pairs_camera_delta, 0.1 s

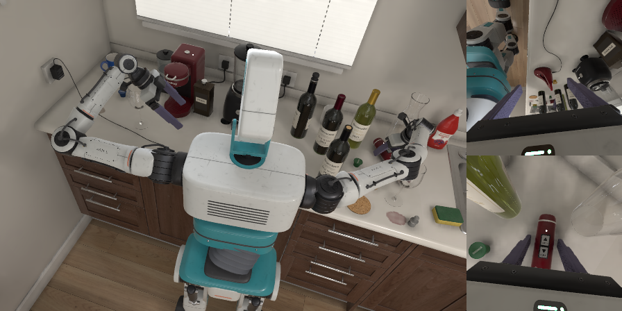R 676 -17 1572, -17 34 92, 97 -11 22, 70. L -193 -154 1274, 57 54 61, -1 -74 67, 120. Base. Camera 1114, 8 -67 -74

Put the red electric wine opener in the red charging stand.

R: position x=+0 y=+0 z=+0 rotation rx=-0.1 ry=+0.1 rz=+0.0 grip=-40 | L: position x=+0 y=+0 z=+0 | base forward=+0 left=+0 turn_left=+0.0
